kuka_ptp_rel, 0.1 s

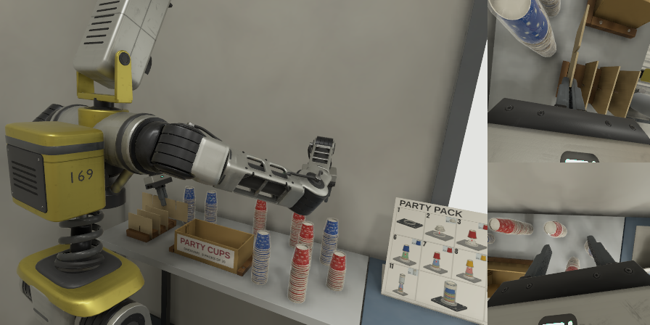R joints 63 40 -44 66 -118 82 -8, 623 -321 223, 37 15 -92, 37 -93 0, 69. L joints 42 50 -47 89 -102 80 -57, 467 250 100, 4 -34 -94, -99 -11 0, 3. Torso joints 467. Base. Camera -374 -617 555, 84 50 -22, 52 -85 7

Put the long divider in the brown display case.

L: PTP_REL {A1 1.84, A2 0.66, A3 0.65, A4 1.74, A5 1.19, A6 2.37, A7 1.70}
L: GRIP(0.0)
